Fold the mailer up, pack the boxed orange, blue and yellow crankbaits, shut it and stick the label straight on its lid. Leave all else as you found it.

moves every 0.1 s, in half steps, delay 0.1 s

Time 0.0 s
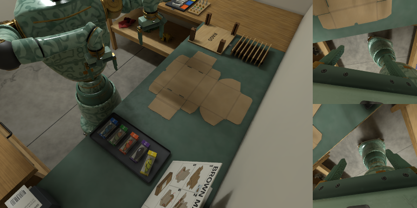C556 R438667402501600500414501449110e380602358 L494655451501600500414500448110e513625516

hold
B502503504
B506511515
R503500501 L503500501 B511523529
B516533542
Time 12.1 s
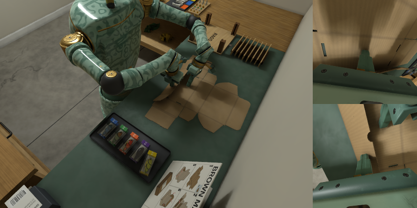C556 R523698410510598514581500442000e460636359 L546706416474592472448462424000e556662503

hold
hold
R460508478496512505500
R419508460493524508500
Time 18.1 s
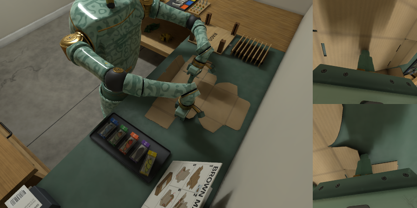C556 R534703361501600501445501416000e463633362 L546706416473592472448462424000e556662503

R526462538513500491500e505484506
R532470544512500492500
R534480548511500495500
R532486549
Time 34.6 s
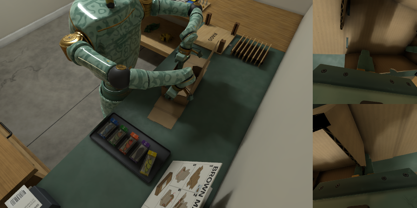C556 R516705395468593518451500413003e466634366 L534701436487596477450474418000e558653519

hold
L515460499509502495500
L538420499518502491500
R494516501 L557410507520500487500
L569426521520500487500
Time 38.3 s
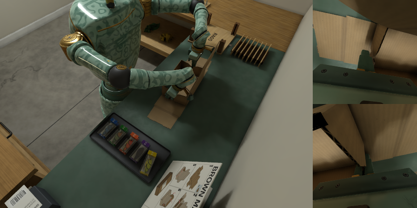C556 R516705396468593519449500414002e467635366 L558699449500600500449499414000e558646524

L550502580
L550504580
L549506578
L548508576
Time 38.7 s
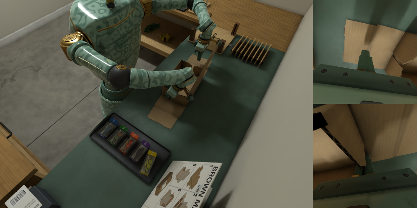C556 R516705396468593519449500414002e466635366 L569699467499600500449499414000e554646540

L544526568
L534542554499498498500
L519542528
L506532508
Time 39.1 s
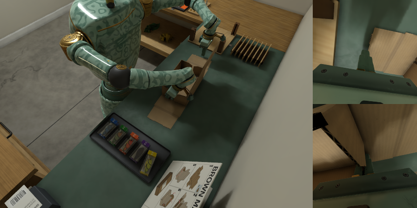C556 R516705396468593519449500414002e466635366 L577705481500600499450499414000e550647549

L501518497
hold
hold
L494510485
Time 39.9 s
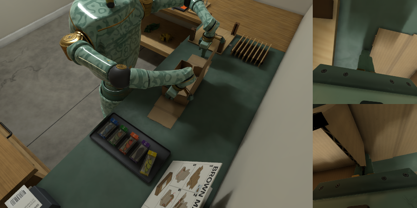C556 R516705396469593519449500414002e467635366 L576707479500600501450501413000e551648546

L496470488
L491450482495500503500
L486440473489500505500
L482448464480502510500
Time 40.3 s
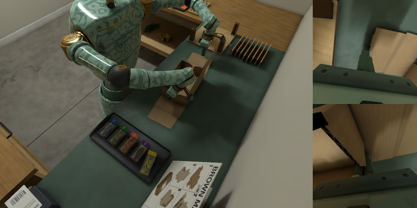C556 R516705395468593519449500414003e466635366 L575700477499600499450499413000e551645546

L479464459474502515500
L475486456471500517500
L474502453472500516500
L471478447483500511500
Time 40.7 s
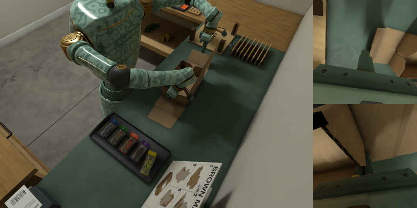C556 R516705395468593519449500414002e466635366 L570694470489598481451478416000e550646547

L467444440497500504500
L459436429509500495500
L455448422518500491500
L460470431518500491500
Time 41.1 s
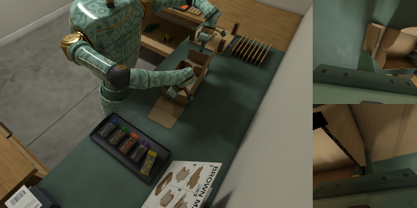C556 R516705395468593519449500414002e466635366 L563683457489598481451478416000e556641534

L469486444515500490500
L474494453513500491500
L475494456512500494500
L484496472507500496500
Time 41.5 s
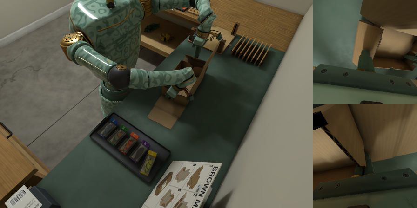C556 R516705395468593519449500414002e467635366 L556680445496600493450492414000e559636518

L495500489
hold
hold
L501508497505500497540
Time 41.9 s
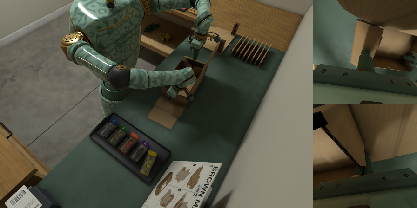C556 R516705395468593519449500414002e467635366 L554679442497600495450494414000e559635517

L500514496511500495540
L495518487507500496540
L491522482502500499536
L490528480
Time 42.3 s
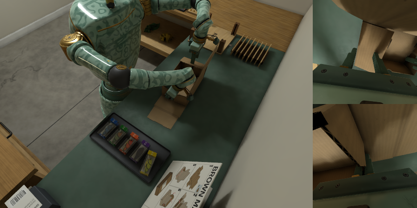C556 R516705395468593519449500414002e467635366 L553682441500600499450499414060e559635512

L489532483502500504500
L488542495507502510500
L484548508511502517500
L475554522515500524500
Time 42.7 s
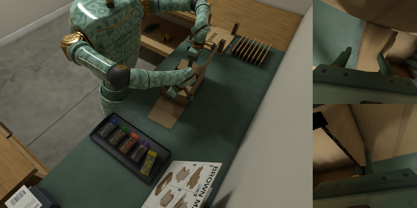C556 R516705395468593519449500414002e467635366 L551690439495600503449500414072e559639509

L471554531517500529500
L475550535518500531500
L481544532516500528500
L489526519510500515500
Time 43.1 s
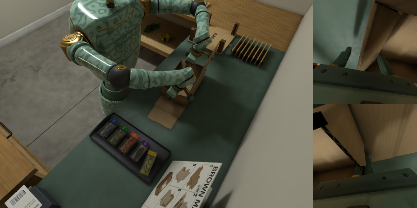C556 R516705395468593519449500414002e467635366 L545700445475596514450499414072e559645510

hold
L502502499501500502500
hold
hold
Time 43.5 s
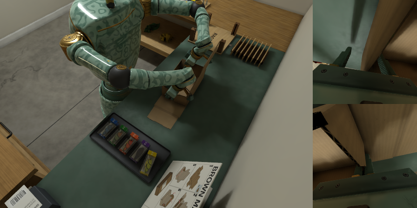C556 R516705395468593519449500414002e467635366 L544703447470594517450499413072e559646510

hold
hold
L502502499
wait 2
L502502499
L502502499500500500460
L502502499500500500460
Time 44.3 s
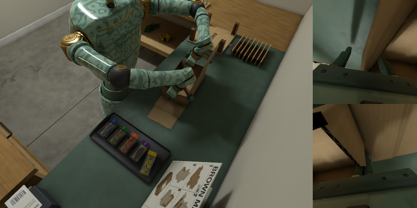C556 R516705395469593519449500414002e467635366 L544703447470594517450499413072e559646510

L502502499502500499460
L504502503502502499462
hold
hold
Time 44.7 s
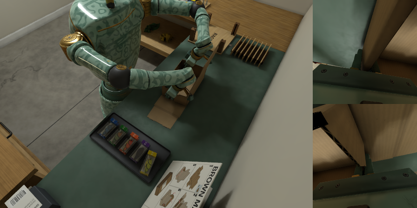C556 R516705395468593519448500414002e467635366 L544703447470594517449499414009e559646509

hold
L500502500
L500506500
hold
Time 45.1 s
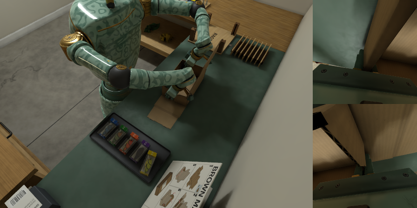C556 R516705395468593519449500414003e467635366 L544703447471594518449501414008e559646509

L501506502
hold
hold
L500508500499498503507
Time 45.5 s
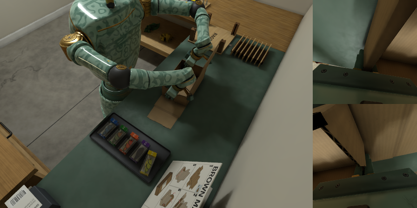C556 R516705395468593519449500414002e467635366 L544703447471594518449501414008e559646509

L500512500
L500518500500500504507
L500526500502500508507
L500534500505498509500
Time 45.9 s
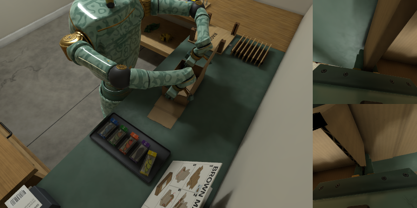C556 R516705395468593519449500414003e467635366 L544704447471594518449500414009e559646509

L500532500505498509507
L498528501504498512500
hold
hold
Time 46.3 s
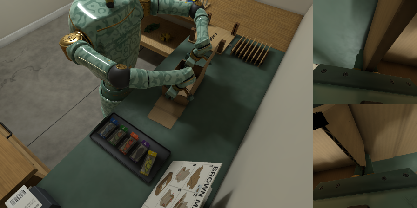C556 R516705395468593519449500414002e467635366 L544705446472595517448500414009e559647509

L498526501
L498528501
hold
hold
R492516502505500511510 L496524502507498514490
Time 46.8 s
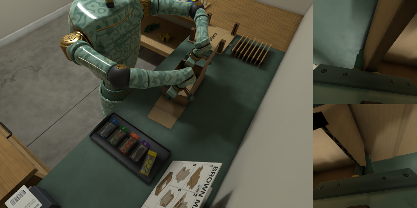C556 R516705395468593519449500414002e467635366 L544705446473595516448500414009e559647509

R493508499504500507500 L496520502
R496472497497500499500
R504428495491500487500
R512396494485500476500
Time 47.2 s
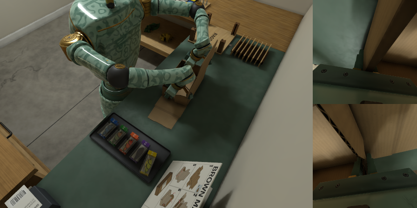C556 R516697395473595516449500414012e464629364 L544705446473595516449500414009e559647509

R512398487485498474500
R500428455486498478500
R487462421488500481500
R474490401492500484500
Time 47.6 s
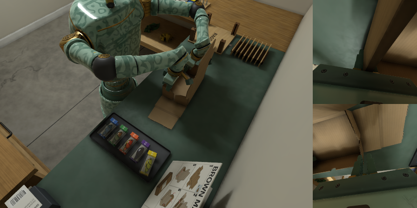C556 R515681386491599505449500414012e454617358 L544705446473595516449500414009e559647509

R470510397493500486500
R466528398493500490500
R466540403495500494500
R466554412
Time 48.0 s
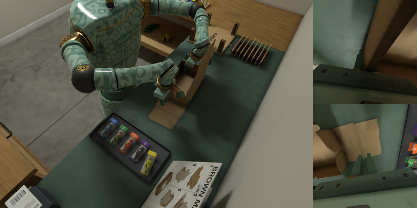C556 R508685364500600500449500414012e439622347 L544705446473595516449500414009e559647509

R466566421
R473582438500500500500
R481590454
R493568477
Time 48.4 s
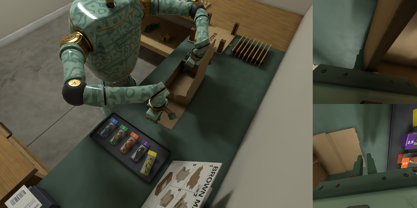C556 R501702350500600500449500414012e431633342 L544705446473595516449500414009e559647509

R498540492
R503516501
R503506501
hold
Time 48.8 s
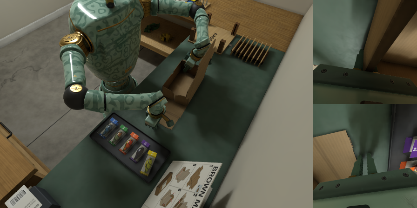C556 R501706349500600500449500414012e431635342 L544705446473595516449500414009e559647509

hold
R513476516500500500488
R527450536
R543456559
R553480574
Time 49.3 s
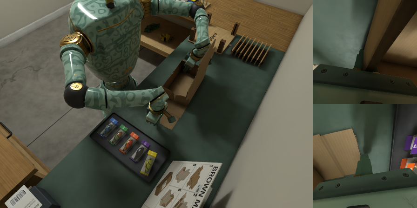C556 R504699355501600500449500414000e436631344 L544705446473595516449500414009e559647509

R556494579
R557496581
R558496583e570486545
R558496583
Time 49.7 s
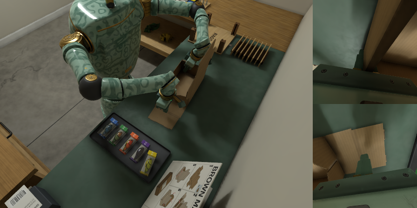C556 R516698372500600500449500414000e451628352 L544705446473595516449500414009e559647510

R555498582
R549500578
R533502551
R510502511
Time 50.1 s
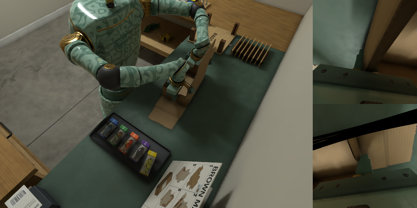C556 R527697390500600500449500414000e462628362 L544705446473595515449500414009e559647509

R482502464
R463502431
R456504419
R455504417
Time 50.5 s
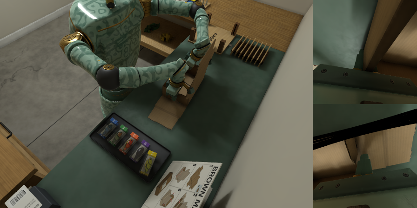C556 R522697381501600500449500414000e454628355 L544705446473595516449500414009e559647510

R455502415
R455502417
R455504420
R457510421
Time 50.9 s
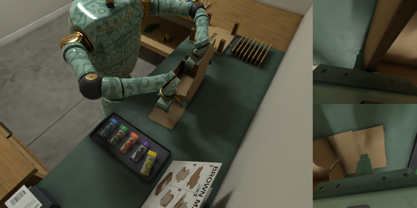C556 R511697363501600500449500414000e440630346 L544705446473595515449500414009e559647510

R462526430
R471542443
R484542468
R497532490
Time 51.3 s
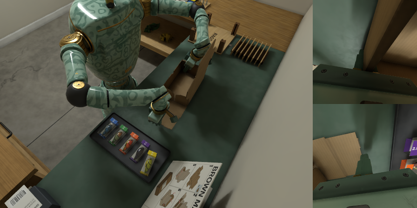C556 R503704349501600500449500414000e433635343 L544705446473595516449500414009e559647510

R503518501
R504506500
hold
hold
R510504511
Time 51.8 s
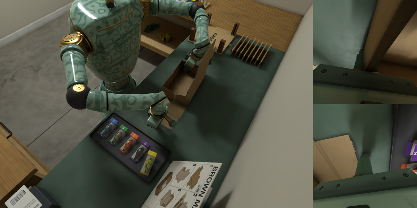C556 R503706349500600500449500414000e433636343 L545705446473595516449500414009e559647509

R516504523
R514502522
R508498512
R505484506
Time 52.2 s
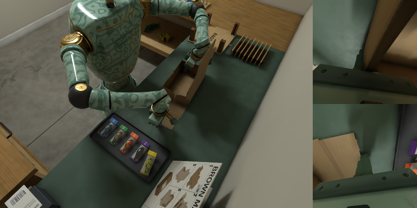C556 R504706351500600499449499414000e435635343 L545705446473595516449500414009e559647510

R506466508
R512450514504500498500
R516442523509500495500
R523448531520500490500
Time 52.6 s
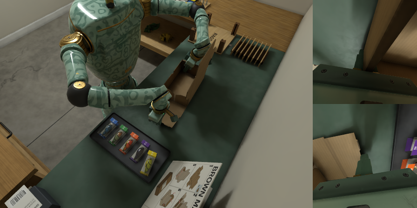C556 R505698353501600500449501414000e434630344 L545705446474595516449500414009e559647509

R525464536527500486500
R527488540529500483500
R529502544528502484500
R533480551
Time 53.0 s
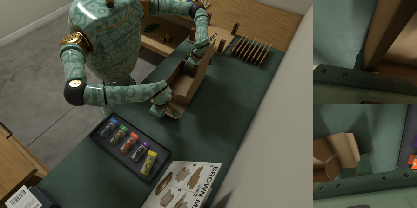C556 R509692360511598518451521415000e432633343 L545705446474595516449500414009e559647510

R536446558504500498500e536464518
R544438569491500505500e558444533
R548450576485500510500e572440549
R544470568483500511500e571456551
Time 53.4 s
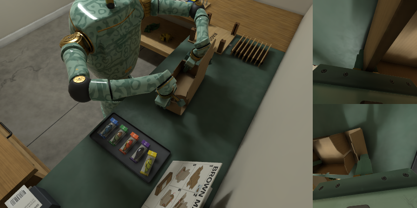C556 R517682374511598518450521416000e444623349 L545705446473595515450500414009e559647510

R534486554485500510500
R530494545486500507500
R528496542488500506500
R520498526493500504500
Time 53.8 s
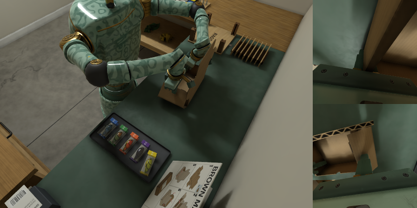C556 R524678385504600506450507414000e456618359 L545705446473595516450500414009e559647509

hold
R504502498500500500500
hold
R503504501498500501540
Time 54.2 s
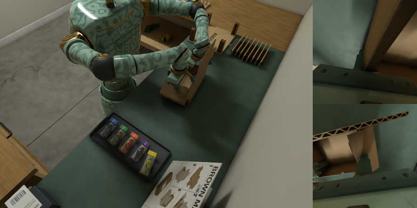C556 R526678388503600504449505414000e457617361 L545705446473595516450500414009e559647509

R504508500495500503540
R505514502491500505540
R510518511493500504536
R513522516 L495518507
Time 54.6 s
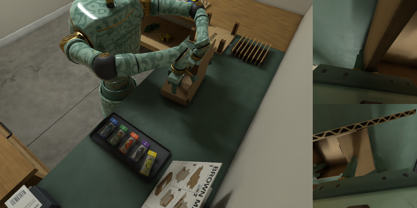C556 R526680388501600500449500414060e459617363 L545705446473595516450500414009e559647509

R514528518
R511534517501500502500
R500542513505500509500
R485550510511500517500
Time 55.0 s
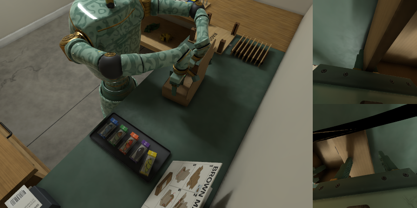C556 R528685392499600500449500414073e463621365 L545705446473595516449500414009e559647509

R469556509515500526500
R459556508518500531500
R458550506518500531500
R463544503515500528500
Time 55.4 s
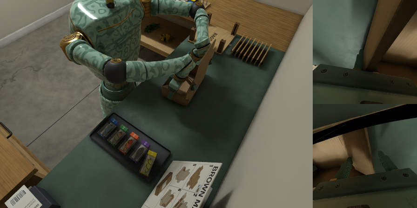C556 R521697394480597512449500414073e465630365 L545705446474595516449500414009e559647509

R479526499508500516500
R493510499
R500502500501500502500
hold
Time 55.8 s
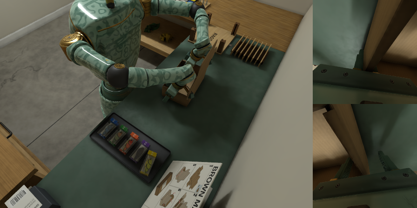C556 R517701395471594517449500414073e466632365 L545705446474595516449500414009e559647509

hold
hold
R502502499500498500460
R502502499500498500460
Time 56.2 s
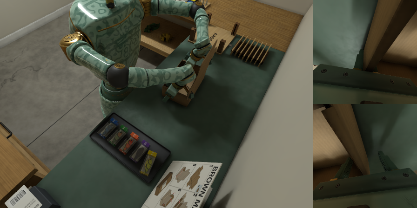C556 R517701395471594517449500414068e466632365 L545705446474595516449500414009e559647510

R501502497498500501460
R499502494498500501466
hold
hold
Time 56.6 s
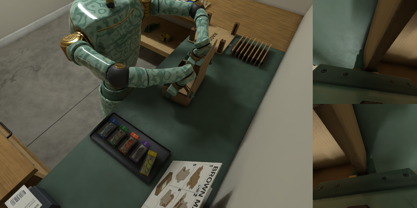C556 R517702395471594517450500413009e466633365 L545705446473595515450500414009e559647510

hold
R500504500
R498506501
R500506500
